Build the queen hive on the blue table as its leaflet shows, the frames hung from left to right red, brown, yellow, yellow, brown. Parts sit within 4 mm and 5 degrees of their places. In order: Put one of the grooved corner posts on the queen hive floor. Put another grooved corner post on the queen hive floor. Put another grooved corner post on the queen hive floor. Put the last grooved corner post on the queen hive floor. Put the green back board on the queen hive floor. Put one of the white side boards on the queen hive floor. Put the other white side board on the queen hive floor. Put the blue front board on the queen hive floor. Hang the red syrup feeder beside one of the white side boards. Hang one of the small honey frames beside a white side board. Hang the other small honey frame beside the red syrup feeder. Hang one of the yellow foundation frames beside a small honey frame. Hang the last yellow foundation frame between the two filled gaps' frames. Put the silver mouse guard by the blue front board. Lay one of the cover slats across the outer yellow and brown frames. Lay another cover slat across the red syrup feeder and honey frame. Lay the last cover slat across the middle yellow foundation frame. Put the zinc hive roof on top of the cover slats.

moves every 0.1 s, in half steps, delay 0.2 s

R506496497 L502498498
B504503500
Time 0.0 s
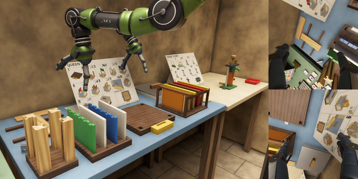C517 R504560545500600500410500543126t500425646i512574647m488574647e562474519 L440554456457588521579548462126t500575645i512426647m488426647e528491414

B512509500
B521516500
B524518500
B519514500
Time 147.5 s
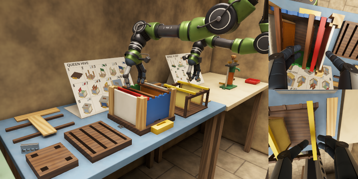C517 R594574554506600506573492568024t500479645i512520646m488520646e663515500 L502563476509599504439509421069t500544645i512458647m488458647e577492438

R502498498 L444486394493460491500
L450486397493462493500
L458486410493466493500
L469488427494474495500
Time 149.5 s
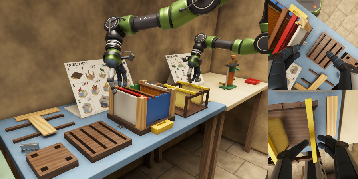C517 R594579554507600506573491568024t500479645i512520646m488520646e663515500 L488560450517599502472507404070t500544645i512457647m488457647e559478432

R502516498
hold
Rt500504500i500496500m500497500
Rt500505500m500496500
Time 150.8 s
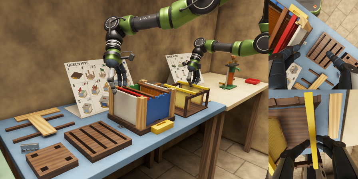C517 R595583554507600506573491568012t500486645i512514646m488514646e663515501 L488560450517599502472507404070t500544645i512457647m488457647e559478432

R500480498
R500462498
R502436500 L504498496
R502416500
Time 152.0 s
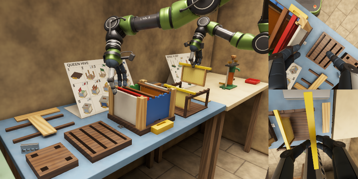C517 R594551554506600506573491568011t500486645i512514646m488514646e662515502 L488560449517599502472507404070t500544645i512457647m488457647e559478432

hold
hold
hold
R483492486
R462486472
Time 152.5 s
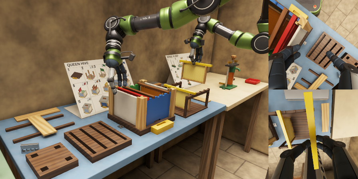C517 R594549554506600506573491568011t500486645i512514646m488514646e662515502 L488560449517599502472507404070t500544645i512457647m488457647e560478432

R432480453
R410478437
R395478424500500500500
R387478417
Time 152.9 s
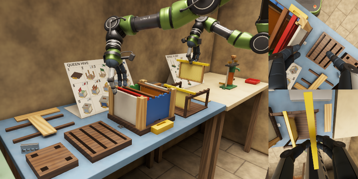C517 R585546548507600506573491568011t500486645i512514646m488514646e659515506 L488560449517599502472507404070t500544645i512457647m488457647e560478432

R386478415
R386480413
R386480413
R386480411
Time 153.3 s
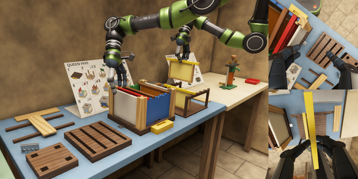C517 R566543534508600506572490568011t500486645i512514646m488514646e650515511 L488560449517599502472507404070t500544645i512457647m488457647e560478432

R386480411
R388482411
R390486409498502500500
R392490407
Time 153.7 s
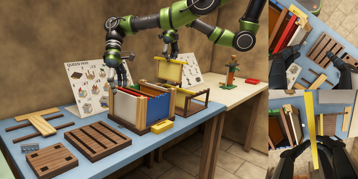C517 R546540520508600506573490568011t500486645i512514646m488514646e635513513 L488560449517599502472507404070t500544645i512457647m488457647e560479432

R396494406 L504496498
R404502411500500502500
R425520427
R447544447
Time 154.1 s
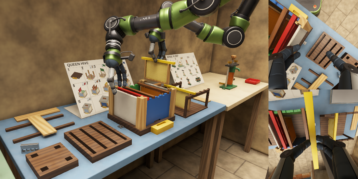C517 R528540504508599506573490568011t500486645i512514646m488514646e619509510 L487560449517599502472507404070t500544645i512457647m488457647e560479432

R473574471
R489596489t500514494m500488495
R500610498
R504612500
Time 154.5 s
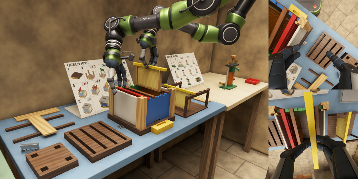C517 R521550497508599506573490568011t500486645i512514646m488514646e615507508 L487560449517599502472507404070t500544645i512457647m488457647e560479432

R504596500
R504574500
R502544500
hold
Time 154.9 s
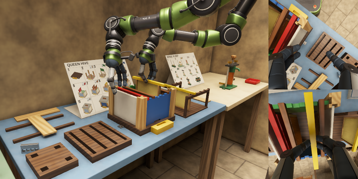C517 R521567498508600506573490568011t500486645i512514646m488514646e616507508 L488560449517599502472507404070t500544645i512457647m488457647e560479432

hold
hold
hold
R504500500502502502500
R506502499
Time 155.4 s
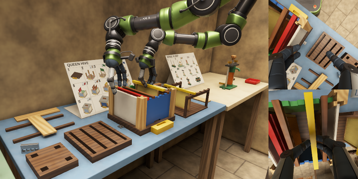C517 R521570498508600506573491568011t500486645i512514646m488514646e616507508 L488560449517599502472507404070t500544645i512457647m488457647e560479432

R506504499502500502500
R504504498
R502510500
R502516500
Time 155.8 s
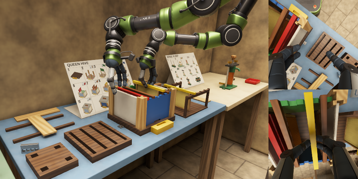C517 R521571498507600507573491567011t500486645i512514646m488514646e617508508 L488560449517599502472507404070t500544645i512457647m488457647e560479432

R502522500
R502520500
R502514500
hold
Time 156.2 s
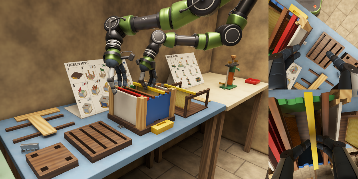C517 R521574498507600507573491567011t500486645i512514646m488514646e617508508 L488560449517599502472507404070t500544645i512457647m488457647e560479432

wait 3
Rt500510496i500491497m500491497
Rt500503499i500497499m500497499
Rt500499500i500501500m500501500
Rt500498500i500502500m500502500
Ri500502500m500502500
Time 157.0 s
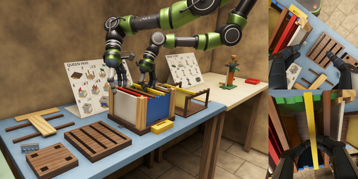C517 R521575498506600507573491568013t500484645i512515646m488515646e617508508 L488560449517599502472507404070t500544645i512457647m488457647e560479432

hold
R504496500
R504480500
R504462500t500498500i500504500m500504500
R512446505
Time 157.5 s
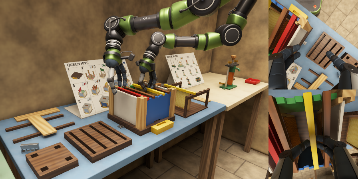C517 R521575498507600507573491567015t500483645i512515646m488516646e617508508 L487560449517599502472507404070t500544645i512457647m488457647e560479432

R523442514t500497500m500502500
R547456533m500501500
R570472549t500498500
R590490563498500500500i500501500
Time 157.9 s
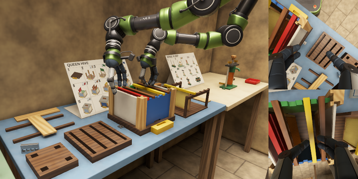C517 R523566499506600507573491567021t500481645i512519646m488519646e621509509 L488560449517599502472507404070t500544645i512457647m488457647e560479432

R602498570m500501501
R607508574
R610514573
R608522572
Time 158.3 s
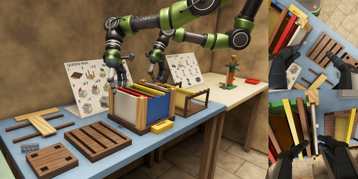C517 R538565509506600506573492568023t500480645i512520646m488520646e636514511 L488560449517599502472507404070t500544645i512457647m488457647e560479432

R606526568
R600532566
R595534559
R576530547502500500500
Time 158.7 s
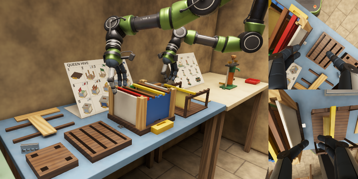C517 R555568521506600505573492568023t500480645i512520646m488520647e651516510 L488560449517599502472507404070t500544645i512457647m488457647e560479432

R557524534
R532514519
R517508508
hold
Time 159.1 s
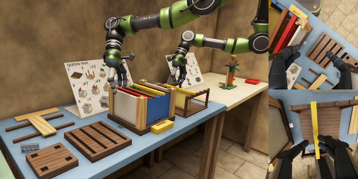C517 R568573529506600506573492568023t500479645i512520646m488520647e659516508 L488560449517599502472507404070t500544645i512457647m488457647e560479432

hold
hold
R502516498
R500534498 L504498498
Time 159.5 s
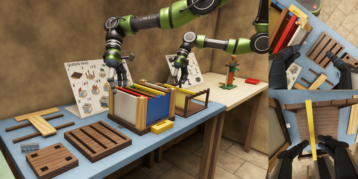C517 R569574530506600506573492568023t500479645i512520646m488520647e660516507 L488560449517599502472507404070t500544645i512457647m488457647e560479432

R500546498500500498500
R500546500
R500532500
hold
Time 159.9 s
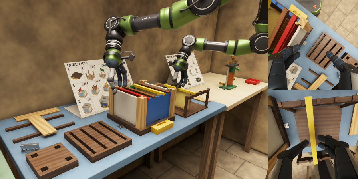C517 R569581530507600506573491568023t500479645i512520646m488520647e659516508 L488560449517599502472507404070t500544645i512457647m488457647e560478432

hold
Rt500503501i500497501m500495500
Rt500504501i500496501m500494500
Rt500504500i500496500
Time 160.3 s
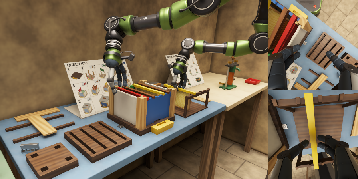C517 R568583530507600506573491568023t500480645i512520646m488519647e658516508 L488560449517599502472507404070t500544645i512457647m488457647e560479432

Rt500506500i500494500m500494500
Rt500506500i500494500m500494500
Rt500501500m500499500
Rt500504498i500497498m500496498
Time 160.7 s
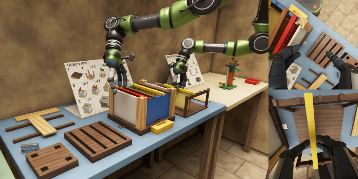C517 R568583530507600506573491568013t500484646i512515647m488514648e658516508 L488560449517599502472507404070t500544645i512457647m488457647e560478432

Rt500510495i500493496m500491496
Rt500517493i500489495m500487495
Rt500517492i500488495m500487494
R502496498t500516493
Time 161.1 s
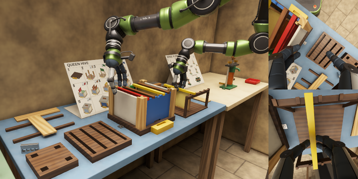C517 R569583530507600506573491568011t500485645i512514646m488513647e658516508 L488560449517599502472507404070t500544645i512457647m488457647e560478432

R502482498m500486494
R502462498
R502436500
R502414500
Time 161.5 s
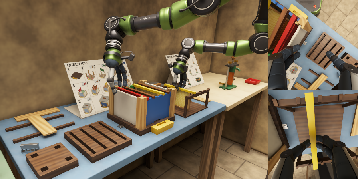C517 R569580530507600506573491568011t500486645i512514646m488513647e659516508 L488560449517599502472507404070t500544645i512457647m488457647e560479432

R502400500
R502394498
R502394498
R502400498
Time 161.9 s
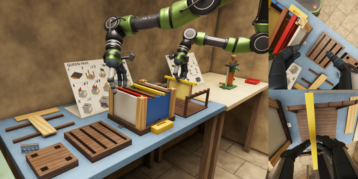C517 R569565530506600506573491568011t500486645i512514646m488513647e659516508 L488560449517599502472507404070t500544645i512457647m488457647e560478432

R500418500
R502440498
R502464498
hold
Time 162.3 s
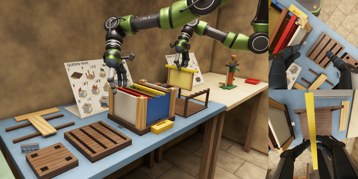C517 R568551530506600506573491568011t500486645i512514646m488513647e656516509 L488560449517599502472507404070t500544645i512457647m488457647e560478432

hold
hold
hold
R485490489
R464482475
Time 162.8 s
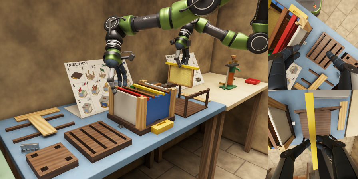C517 R569549530507600506573491568011t500486645i512514646m488513647e656516509 L488560449517599502472507404070t500544645i512457647m488457647e560479432

R434470456
R413466440498498500500
R398462428
R391464421498498500500
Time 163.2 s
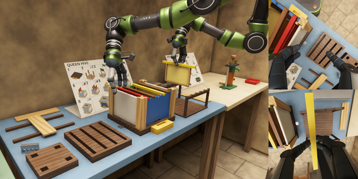C517 R560545524507600506573491568011t500486645i512514646m488513647e648515511 L488560450517599502472507404070t500544645i512457647m488457647e560478432

R389468417
R387474417
R388482415500498502500
R388490415
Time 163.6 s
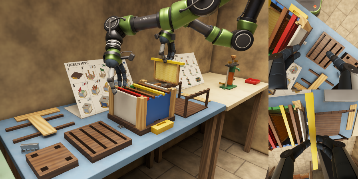C517 R541540511508600506572491568011t500486645i512514646m488513647e630512512 L487560449517599502472507404070t500544645i512457647m488457647e560479432

R391498415
R399506422
R421524438500500504500
R446548457
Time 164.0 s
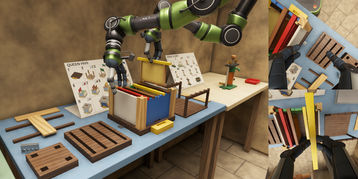C517 R522540497507600506572490569011t500486645i512514646m488513647e614506508 L488560449517599502472507404070t500544645i512457647m488457647e560479432

R474576477
R491596491
R502610498
R504610500
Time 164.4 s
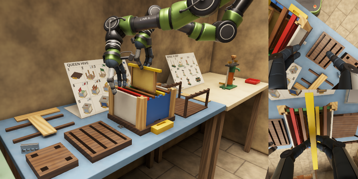C517 R514550492507600506572491569011t500486645i512514646m488513647e610504506 L487560449517599502472507404070t500544645i512457647m488457647e560479432

R504596500
R502572500
R502544500
hold
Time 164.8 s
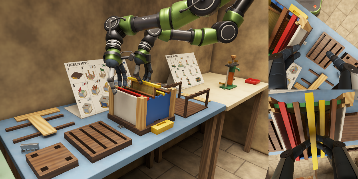C517 R515567492506600506572491569011t500486645i512514646m488513647e610504506 L488560449517599502472507404070t500544645i512457647m488457647e560479432

hold
hold
hold
hold
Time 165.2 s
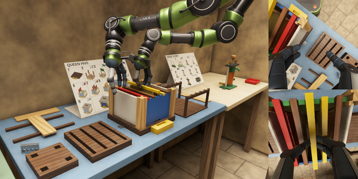C517 R515570492506600506572492569011t500486645i512514646m488513647e610504506 L488560449517599502472507404070t500544645i512457647m488457647e560479432

R502500500
R502504498500498502500
R504512498
R504518498
R504522500
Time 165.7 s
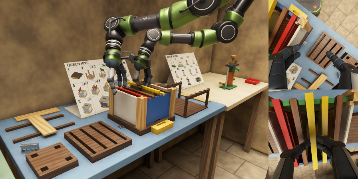C517 R514571492505600506572492569011t500486645i512514646m488513647e611504506 L487560449517599502472507404070t500544645i512457647m488457647e560479432

R502520500
R502514500
hold
hold
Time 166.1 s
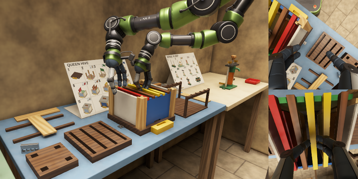C517 R515574492505600506571492570011t500486645i512514646m488513647e610504506 L488560449517599502472507404070t500544645i512457647m488457647e560479432

hold
Rt500507498i500493498m500493498
Rt500501500i500499500m500499500
Rt500498500i500501500m500501500
Rt500497500i500503500m500503500
